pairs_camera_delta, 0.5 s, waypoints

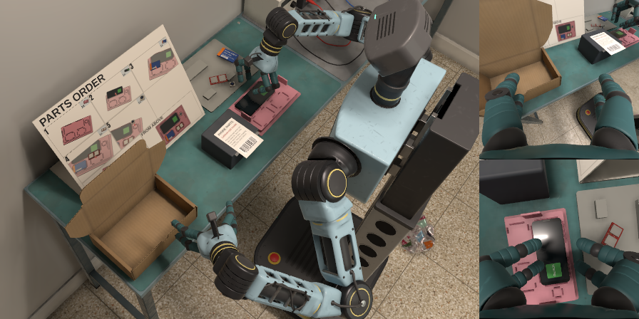R 32 -211 1512, -37 69 62, -69 -65 32, 43, tips 19 -29 113, 19 30 114, -19 29 114, -19 -30 114. L -80 142 1186, -34 -38 86, 93 -31 22, 112, tips 19 66 131, 19 -66 131, -19 -66 131, -19 66 131. Base. Camera 1247, 6 -51 -86

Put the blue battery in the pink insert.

R: position x=-35 y=-86 z=+45 rotation rx=-3.2 ry=+18.8 rz=+35.9 grip=-5 thumb thumb_x=+0 thumb_y=+2 thumb_z=-1 index index_x=+0 index_y=-2 index_z=-1 middle middle_x=+0 middle_y=-1 middle_z=-1 ring ring_x=+0 ring_y=+2 ring_z=-1 | L: position x=+0 y=+0 z=+0 | base forward=+0 left=+0 turn_left=+0.0
